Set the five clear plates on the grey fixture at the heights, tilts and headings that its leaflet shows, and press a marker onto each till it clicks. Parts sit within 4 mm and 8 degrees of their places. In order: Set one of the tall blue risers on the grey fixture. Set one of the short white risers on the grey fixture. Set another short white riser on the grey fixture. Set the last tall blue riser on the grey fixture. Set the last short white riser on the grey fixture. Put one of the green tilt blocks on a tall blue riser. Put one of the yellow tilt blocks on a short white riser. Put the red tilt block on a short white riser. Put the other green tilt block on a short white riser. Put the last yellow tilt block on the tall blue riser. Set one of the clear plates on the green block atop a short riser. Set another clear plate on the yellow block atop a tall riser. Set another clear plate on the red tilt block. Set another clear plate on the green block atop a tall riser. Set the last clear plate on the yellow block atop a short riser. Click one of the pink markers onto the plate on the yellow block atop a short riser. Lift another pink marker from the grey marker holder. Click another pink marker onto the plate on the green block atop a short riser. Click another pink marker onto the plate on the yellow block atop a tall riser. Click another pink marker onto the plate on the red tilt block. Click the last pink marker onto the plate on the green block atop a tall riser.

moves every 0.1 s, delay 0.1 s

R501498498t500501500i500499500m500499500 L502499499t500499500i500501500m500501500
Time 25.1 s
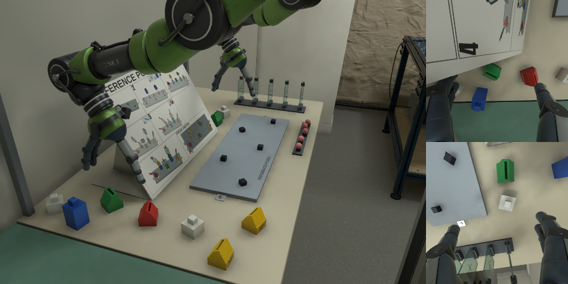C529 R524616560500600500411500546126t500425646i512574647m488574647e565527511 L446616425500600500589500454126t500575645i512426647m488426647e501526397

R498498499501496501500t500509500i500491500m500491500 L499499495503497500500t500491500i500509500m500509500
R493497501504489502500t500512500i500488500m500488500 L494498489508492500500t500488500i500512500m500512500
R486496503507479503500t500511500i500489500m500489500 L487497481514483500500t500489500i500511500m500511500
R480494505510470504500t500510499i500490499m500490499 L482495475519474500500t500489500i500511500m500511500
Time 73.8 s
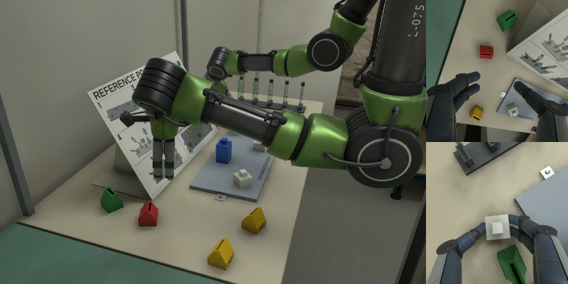C529 R516632557530592526566500425030t500477645i512524646m488524646e582561483 L478604414493598520499480598058t500538645i512463646m488463647e564568365

R546478480499534499500
R551483477499536498500
R554488475498537498500
R556493474498537498500t500515495i500486496m500487496
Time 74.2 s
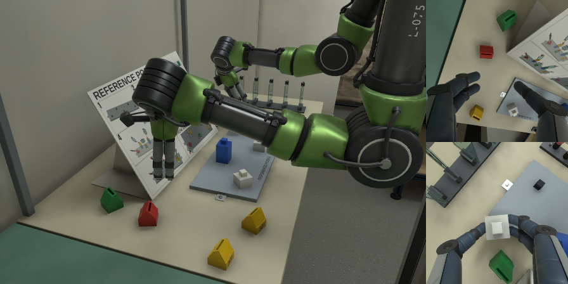C529 R532624549538592511530498405030t500477645i512524646m488524646e589564479 L478604414493598520499480598058t500538645i512463646m488463647e564568365

R555498475499537499500i500487496
R552504476499536499500
R545508479499535499500
R535511484499529499500
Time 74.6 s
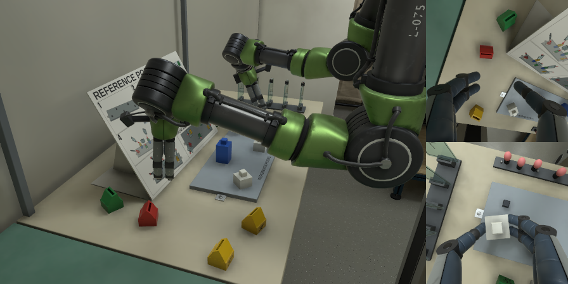C529 R548623542540592495494497400031t500477645i512524646m488524646e595566476 L478604414493598520499480598058t500538645i512463646m488463647e564568365

R524511489500522499500
R513508494500514499500
R506504497
hold
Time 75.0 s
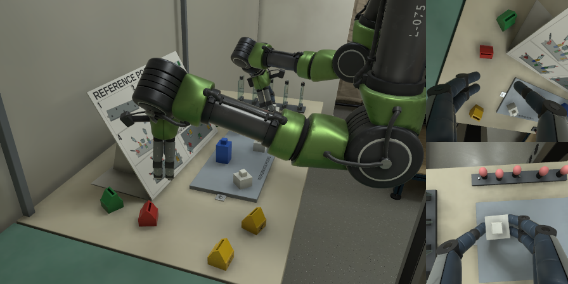C529 R557627537537591483465497406031t500477645i512524646m488524646e597566476 L478604414493598520499480598058t500538645i512463646m488463647e564568365

hold
hold
R501502499
R500504498501499499500
R500506498
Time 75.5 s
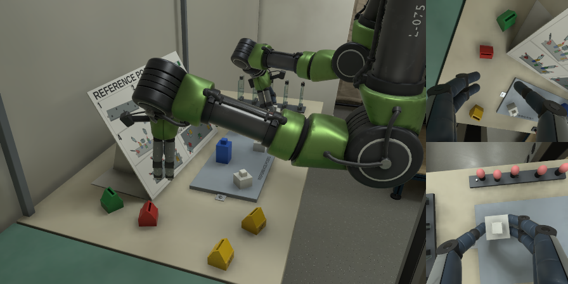C529 R557628537537591482463497407031t500477645i512524646m488524646e597566476 L478604414493598520499480598058t500538645i512463646m488463647e564568365

R500506499
R501506499
R501506499
R501508499
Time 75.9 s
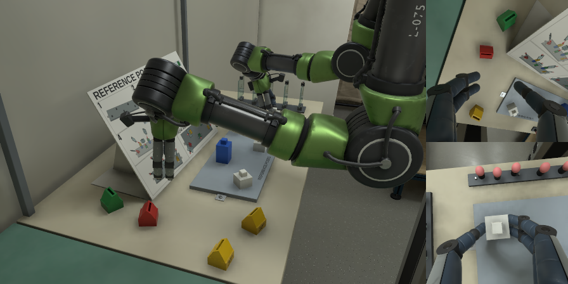C529 R557630536538591483464498407031t500477645i512524646m488524646e597566476 L478604414493598520499480598058t500538645i512463646m488463647e564568365

R501509499
R500509499
R501507499
hold
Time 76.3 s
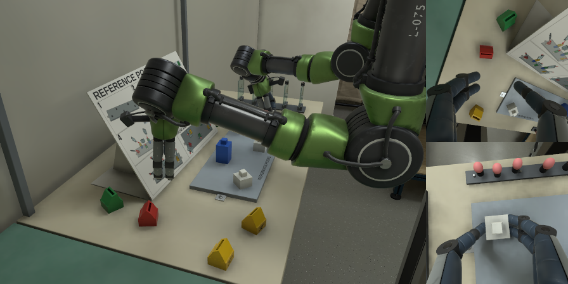C529 R557633536538591483464498407031t500477645i512524646m488524646e596566476 L478604414493598520499480598058t500538645i512463646m488463647e564568365

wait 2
Rt500507498i500493498m500494498
Rt500501500i500500501m500500501
Rt500499500i500502500m500502500
R501501499t500498500i500503500m500503500
Rt500497500i500503500m500504500
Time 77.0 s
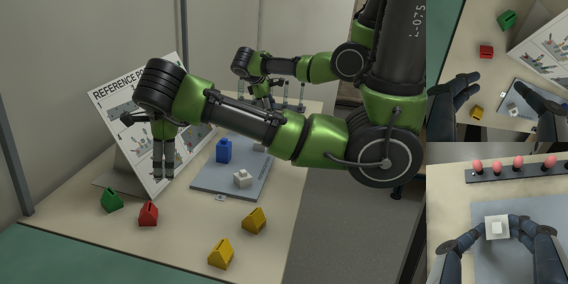C529 R557633536538591483464498407034t500475645i512526647m488525646e596566476 L478604414493598520499480598058t500538645i512463646m488463647e564568365

Ri500503500
Rt500498500i500502500m500504501
Rm500504501
R501494499t500492500i500507500m500513501
R501483499t500491500i500508500m500516501
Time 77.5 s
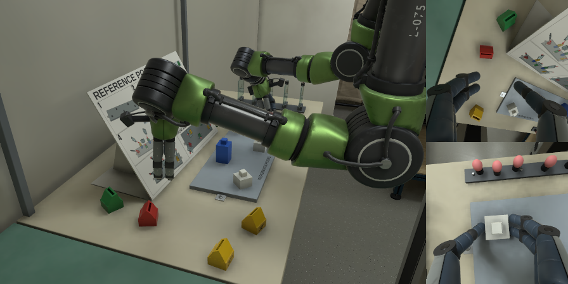C529 R557634536538591483464498407038t500472645i512529647m488526646e596566476 L478604414493598520499480598058t500538645i512463646m488463647e564568365

R500473501500505502500t500492500m500512500
R497469503500512506500m500503500
R493472506500522511500t500498500m500498500
R489477509500530515500i500501500
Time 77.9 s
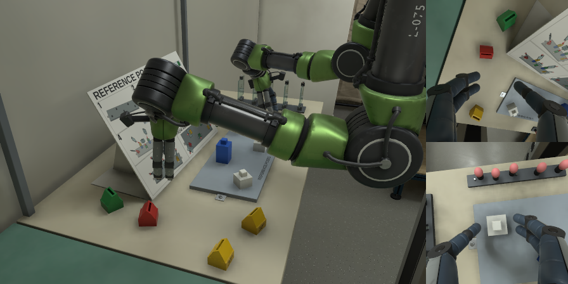C529 R557627537535592481460497409057t500463645i512536647m488540647e597566476 L478604414493598520499480598058t500538645i512463646m488463647e564568365

R485483511499535517500
R481488511499538518500
R479493510498539518500
R478496508498539518500
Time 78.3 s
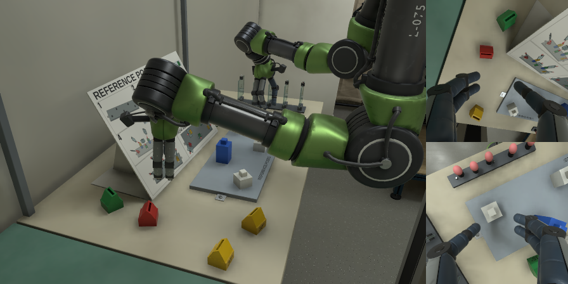C529 R551621540508596473430486430057t500463645i512536647m488537647e595565481 L478604414493598520499480598058t500538645i512463646m488463647e564568365

R478499506498538518500
R477501505497538517500
R477503504496538516500
R477503503495539515500
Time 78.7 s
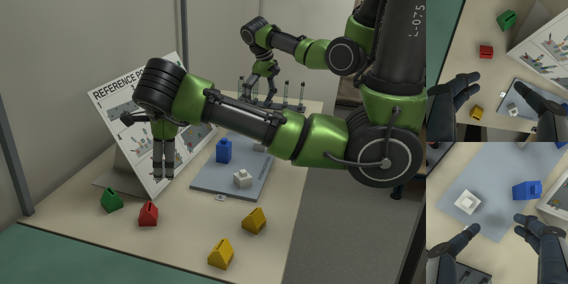C529 R543620542476594475411468467057t500463645i512537647m488537647e596565484 L478604414493598520499480598058t500538645i512463646m488463647e564568365

R477503501494539513500
R477502500492539511500
R477501500491538509500
R477499499489538508500
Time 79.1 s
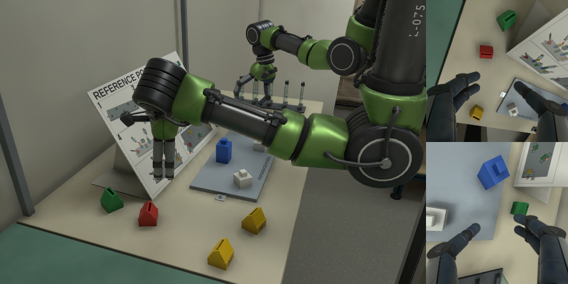C529 R534621544452587486412453510057t500463645i512537647m488537647e597565484 L478604414493598520499480598058t500538645i512463646m488463647e564568365

R477497499488538506500
R478496499486537504500
R479495498485536502500
R480494498483535500500
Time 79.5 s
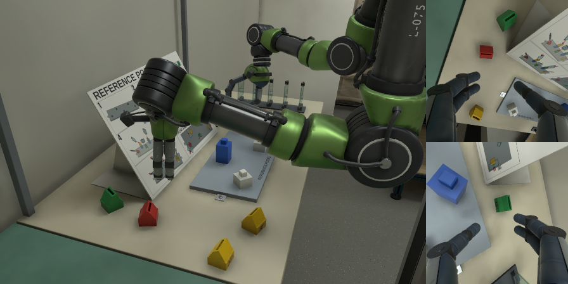C529 R525621544443582499430452552057t500463645i512537647m488537647e597565484 L478604414493598520499480598058t500538645i512463646m488463647e564568365

R480494497481535499500
R481494497480535498500
R481494497479534498500
R482494497479534497500
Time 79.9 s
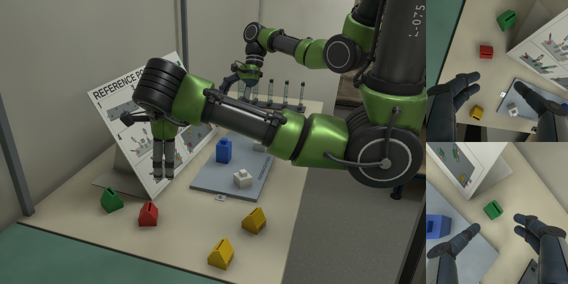C529 R518619544444583505459466585057t500463645i512537647m488537647e595564487 L478604414493598520499480598058t500538645i512463646m488463647e564568365

R483496496478534497500
R484498496477534496500
R485501496477534496500
R487505497477533496500
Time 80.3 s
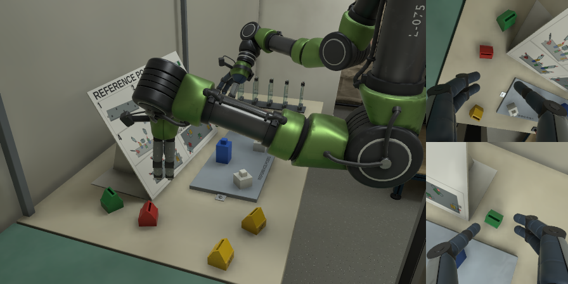C529 R511618543450587505500494600057t500463645i512537647m488537647e592562490 L478604414493598520499480598058t500538645i512463646m488463647e564568365

R490508497480529497500
R493509498483524497500
R496507498489516498500
R498503499494509499500
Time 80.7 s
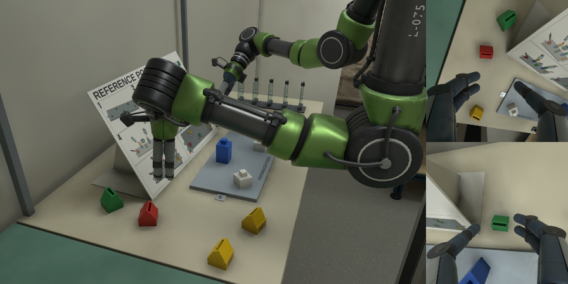C529 R508621542454589501530514594057t500463645i512537647m488537647e591562490 L478604414493598520499480598058t500538645i512463646m488463647e564568365

R500501499
hold
hold
hold
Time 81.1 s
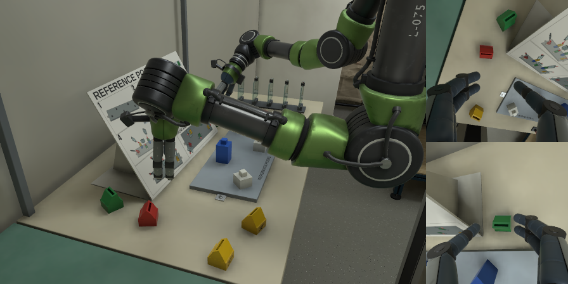C529 R508622542455589500538519591057t500463645i512537647m488537647e591562490 L478604414493598520499480598058t500538645i512463646m488463647e564568365

R501512500
R501526500t500503500i500497500m500496500
R501535500t500505500i500496500
R501535499t500503500i500497500m500497500
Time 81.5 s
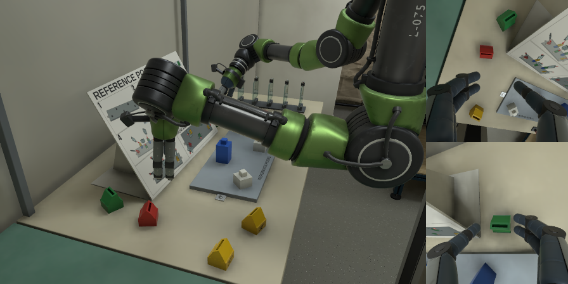C529 R508627542455589500537519591055t500464645i512536647m488536647e591562491 L478604414493598520499480598058t500538645i512463646m488463647e564568365

R501524499t500507499i500494499m500494499
R501512499t500499500i500499500m500499500
Ri500501500
Rt500503501i500496500m500497500
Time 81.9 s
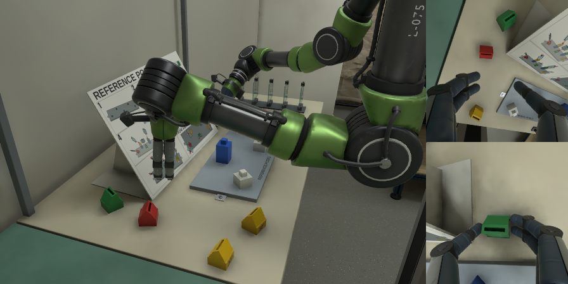C529 R508635542455589500537519591047t500468645i512532646m488532646e589560493 L478604415493598520499480598058t500538645i512463646m488463647e564568365

Ri500495500m500495500
hold
Rt500505500i500495500m500495500
Rt500501500i500499500m500499500
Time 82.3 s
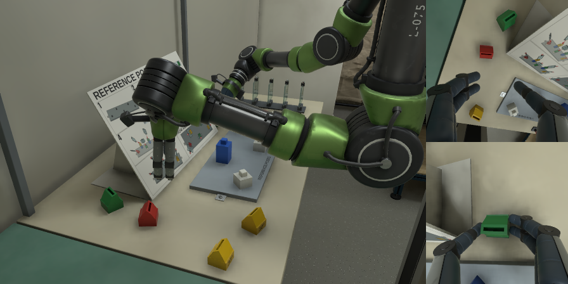C529 R508635542455589500537519591039t500471646i512528647m488528647e589560493 L478604414493598520499480598058t500538645i512463646m488463647e564568365

Rt500511497i500492498m500492498
Rt500521492i500485495m500485495
Rt500525490i500481494m500481494
Rt500522492
hold
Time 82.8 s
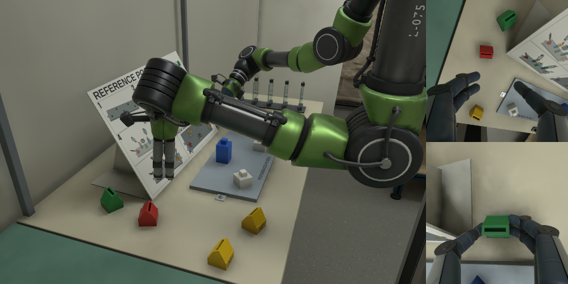C529 R508635542455589500537519591034t500475644i512526646m488527646e589560493 L478604414493598520499480598058t500538645i512463646m488463647e564568365

Rt500520493
Rt500519494
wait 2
R502491499500501500500
R505482499500503500500
R511471497500509501500
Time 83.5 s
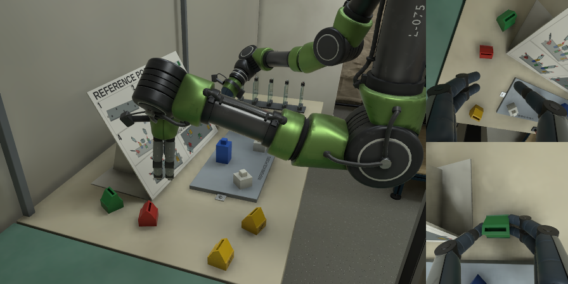C529 R508633542455589500539519590034t500475644i512526646m488527646e590561492 L478604415493598520499480598058t500538645i512463646m488463647e564568365

R518463493501514501500t500518494i500483495m500482495
R524458485501519500500
R527455477501522500500
R530457468501525500500
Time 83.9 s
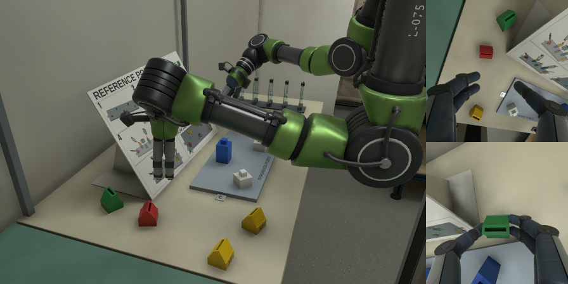C529 R514622540456589508552518583034t500475644i512526646m488527646e598565483 L478604415493598520499480598058t500538645i512463646m488463647e564568365

R531462462501526499500
R532474457501527499500
R530486457501527499500m500483495
R525498465501523499500
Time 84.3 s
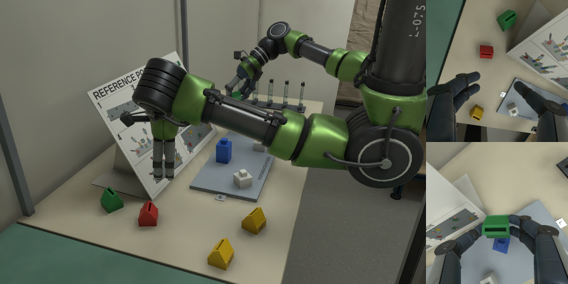C529 R525610525463590523578516561034t500475644i512526646m488527646e617568459 L478604414493598520499480598058t500538645i512463646m488463647e564568365

R517505476501517500500
R510506487500510500500
hold
R502501498
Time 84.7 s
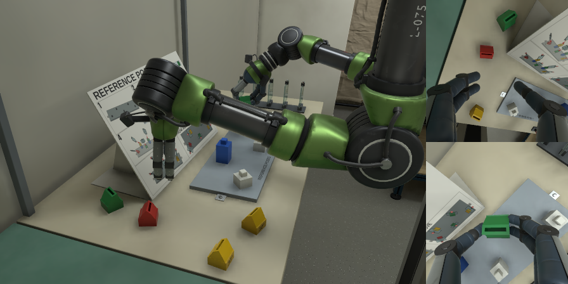C529 R529612519468590529586515548034t500475644i512526646m488527646e624567452 L478604414493598520499480598058t500538645i512463646m488463647e564568365

hold
hold
hold
hold
R501502500501502499500
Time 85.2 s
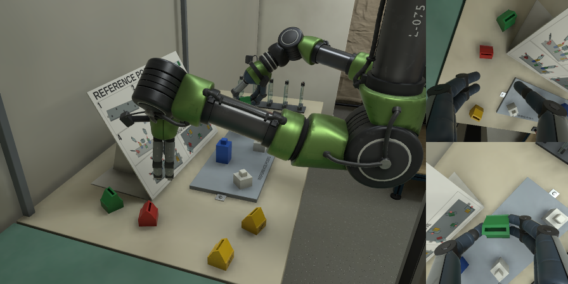C529 R529612519468590529586515548034t500475644i512526646m488527646e625566451 L478604414493598520499480598058t500538645i512463646m488463647e564568365

R500505500502503498500
R500506500502503498500
R500505500502502499500
R501505499
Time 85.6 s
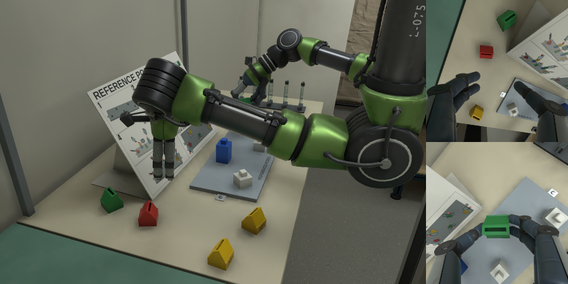C529 R529613519470590531588513546034t500475644i512526646m488527646e625566452 L478604414493598520499480598058t500538645i512463646m488463647e564568365

R501506499
R501508499
R501509499t500517495m500482495
R501509499
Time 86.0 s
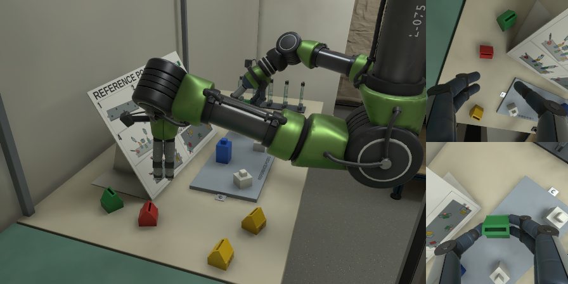C529 R529615519471590532588513545034t500475644i512526646m488527646e626566452 L478604414493598520499480598058t500538645i512463646m488463647e564568365

R501507499
hold
hold
hold
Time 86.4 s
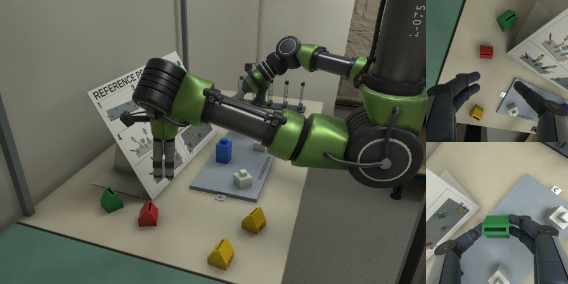C529 R529618519471590533588513545034t500475644i512526646m488526646e626566452 L478604414493598520499480598058t500538645i512463646m488463647e564568365

Rt500509498i500492498m500491498
Rt500501500i500500501m500500501
Rt500499500i500501500m500501500
Rt500497500i500502500m500503500
Ri500502499
Rt500498500
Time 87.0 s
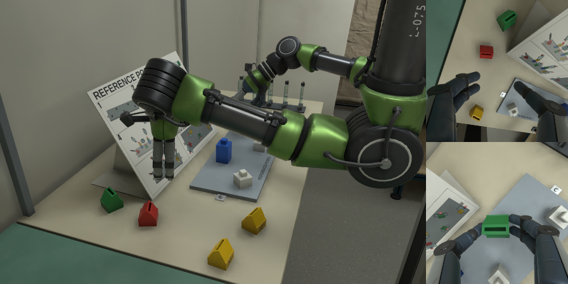C529 R529618519471590532588512545040t500472645i512528646m488529647e626566452 L478604414493598520499480598058t500538645i512463646m488463647e564568365

Ri500502500
Ri500501500
R501493500t500492500i500507500m500507499
R501482500m500507500
R502470495499499499500t500493501
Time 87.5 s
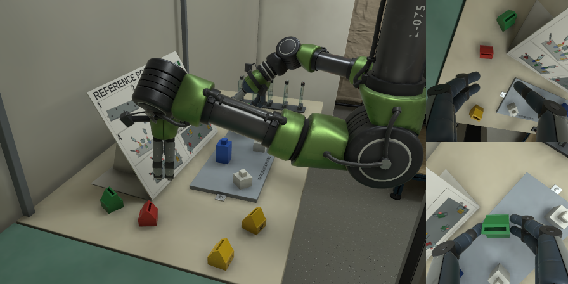C529 R529618519471590532588513545044t500470645i512531646m488531647e626566452 L478604414493598520499480598058t500538645i512463646m488463647e564568365

R503461487498498496500
R503461471497496493500t500498501i500502501
R502468451494494490500t500499500
R501480434492492488500
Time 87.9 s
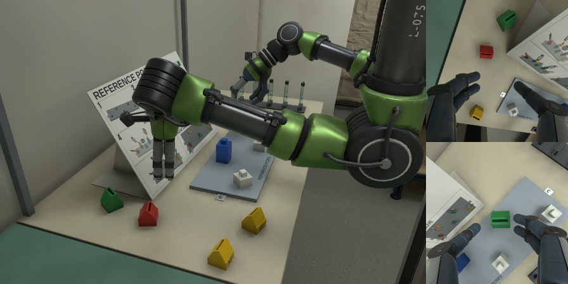C529 R530607515473591530588510547057t500463646i512536646m488537647e626566452 L478604414493598520499480598058t500538645i512463646m488463647e564568365

R500490424491491488500
R499499420491491489500
R498504419490491491500
R498508419490490492500
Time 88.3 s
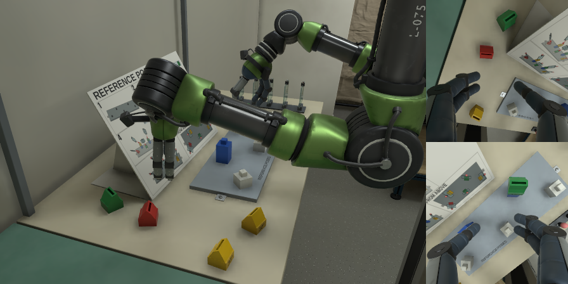C529 R529602492483597520584503554058t500462645i512537647m488537647e631566455 L478604414493598520499480598058t500538645i512463646m488463647e564568365

R498510419489490492500
R498512419490491492500
R498513419490491492500
R497514418490491492500
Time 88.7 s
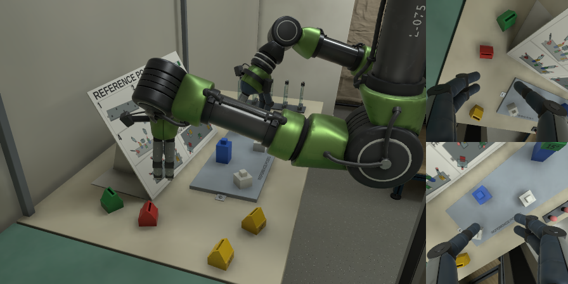C529 R528605465491599508578502563058t500462645i512537647m488537647e631566462 L478604414493598520499480598058t500538645i512463646m488463647e564568365

R497515418490492492500
R497517418490492492500
R498519419491492492500
R498522421492492492500
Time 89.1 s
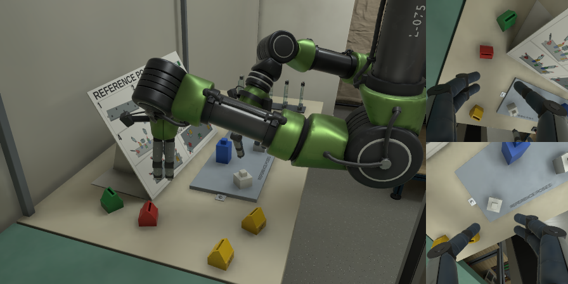C529 R526611434502600496571502571058t500462645i512537647m488537647e620568466 L478604414493598520499480598058t500538645i512463646m488463647e564568365

R498525425492493491500
R499527437493494492500
R499527453495495493500
R500522471496496495500
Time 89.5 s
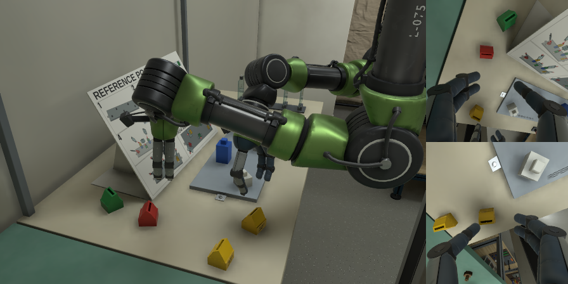C529 R525618412511599490566500576058t500462645i512537647m488537647e611568463 L478604414493598520499480598058t500538645i512463646m488463647e564568365

R500513486
hold
hold
R501500500
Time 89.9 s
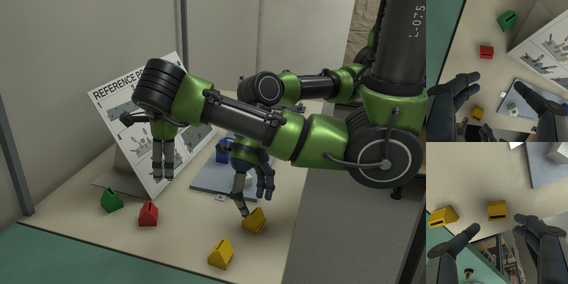C529 R525624405516598487563500578058t500462645i512537647m488537647e606568461 L478604414493598520499480598058t500538645i512463646m488463647e564568365

hold
R501502500
R501512500
R501524501t500503500i500496500m500497500
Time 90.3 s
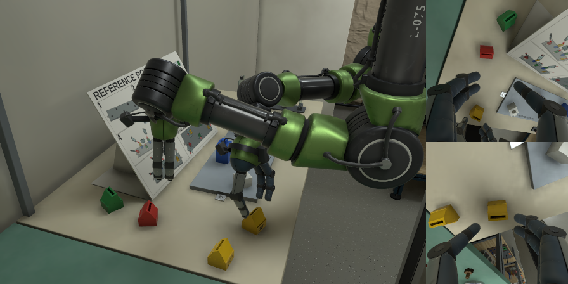C529 R525624405516598487563500578058t500462645i512537647m488537647e606568461 L478604414493598520499480598058t500538645i512463646m488463647e564568365

R501532501t500506499i500495499m500495499
R501532501t500503500i500497500m500497500
R501523500t500508499i500494499m500494499
R501512500t500499500i500500501m500500501
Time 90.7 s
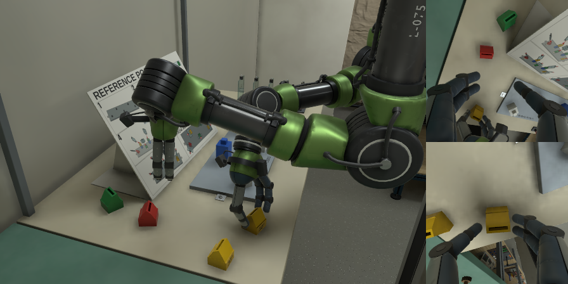C529 R525633405516598487563500578050t500466645i512534646m488533646e605568461 L478604414493598520499480598058t500538645i512463646m488463647e564568365

Ri500501500m500501500
Rt500503500i500496500m500497500
Rt500504501m500495500
hold
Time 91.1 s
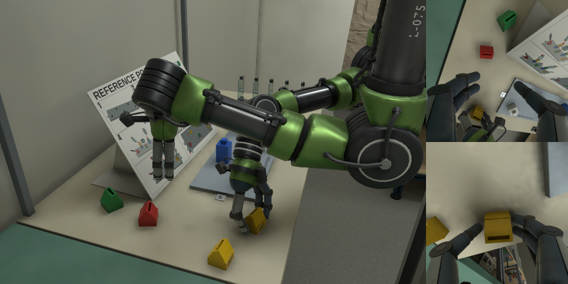C529 R525636405516598487563500578049t500467645i512533647m488532646e605568461 L478604414493598520499480598058t500538645i512463646m488463647e564568365

Rt500504500i500495500m500495500
Rt500501500i500499500m500499500
Rt500508498i500494499m500494499
Rt500517495i500488497m500488497
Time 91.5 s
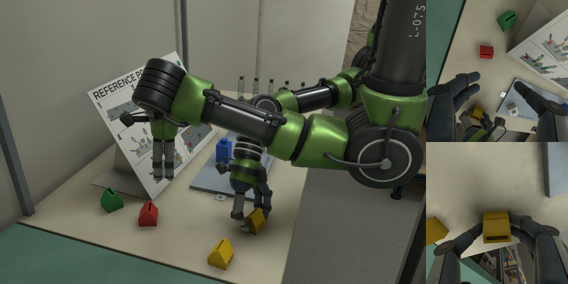C529 R525636405516598487563500578039t500472646i512527647m488527647e605568461 L478604414493598520499480598058t500538645i512463646m488463647e564568365

Rt500525490i500481494m500481494
Rt500521492i500482495m500482495
Rt500520493
Rt500518494i500483495m500483495
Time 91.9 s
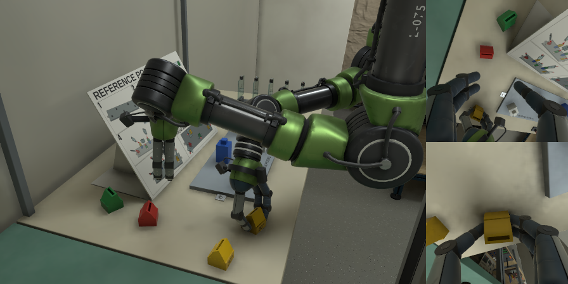C529 R525636405516598487563500578034t500475644i512526646m488526646e605568461 L478604414493598520499480598058t500538645i512463646m488463647e564568365

Rt500517495
Rt500516495
Ri500484495m500484495
Ri500485496m500485496
R502494502500501500500t500516495
R503484506499503500500
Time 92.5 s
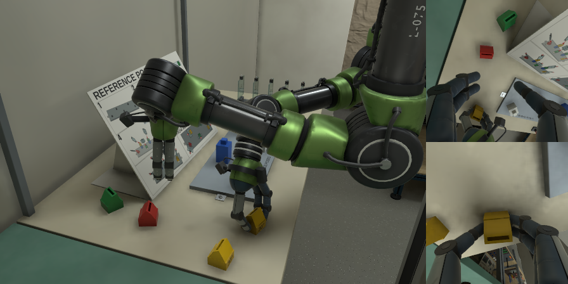C529 R525636405516598487563500578034t500475644i512526646m488526646e605568461 L478604414493598520499480598058t500538645i512463646m488463647e564568365

R506474518499507499500
R511468535498512498500t500515496
R515467552498516498500
R519471565498518498500
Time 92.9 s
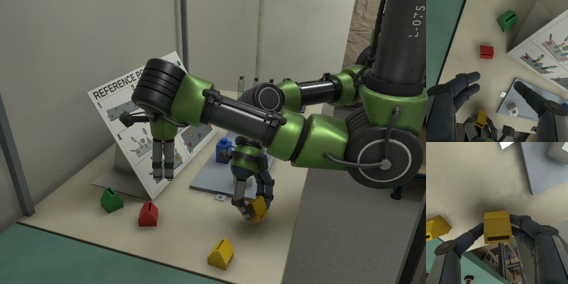C529 R526629410516598484568501573034t500475645i512526646m488526646e610568463 L478604414493598520499480598058t500538645i512463646m488463647e564568365

R521476572499518498500i500486496m500486496
R522481576500519498500
R522484577501519497500
R521487577502519497500t500515496i500488497m500488497
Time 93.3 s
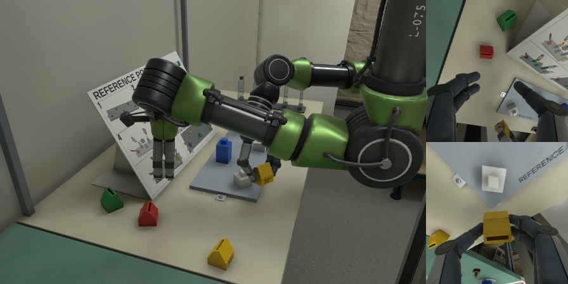C529 R533620433514597479582501557035t500474645i512526646m488526646e625567466 L478604414493598520499480598058t500538645i512463646m488463647e564568365

R520489576502519498500t500514496
R519491576503519498500
R520492576503519498500
R519492577504519498500
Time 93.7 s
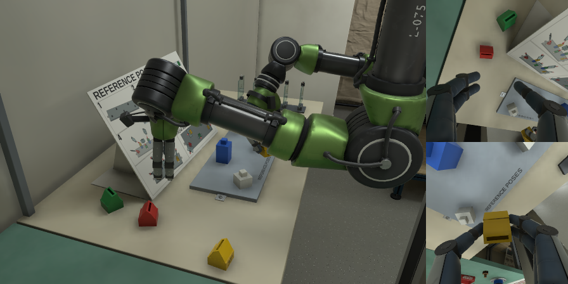C529 R540616458511597477593499537035t500474645i512526646m488526646e634565459 L478604414493598520499480598058t500538645i512463646m488463647e564568365

R519493578504519499500
R519494578504519499500
R519495578503519499500
R519496579503519499500
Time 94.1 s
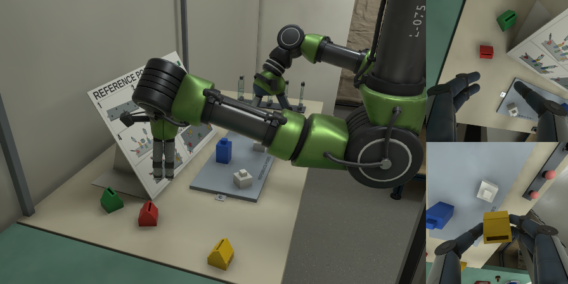C529 R546614484507597477599497516035t500474645i512526646m488526646e631565451 L478604414493598520499480598058t500538645i512463646m488463647e564568365

R518498580503520499500
R518501580503520499500
R517505579503521500500
R516511576502521500500
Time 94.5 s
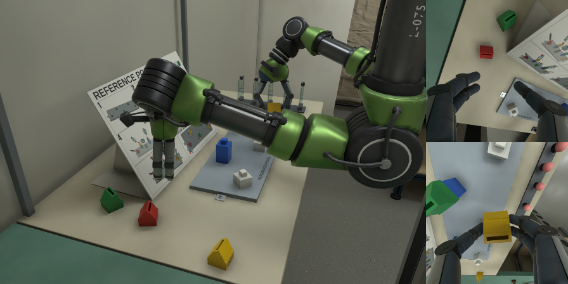C529 R553613513502598478599496490035t500474645i512526646m488526646e618567455 L478604414493598520499480598058t500538645i512463646m488463647e564568365

R514515565501520500500
R510519549501516500500
R507517530501512500500
R503511515
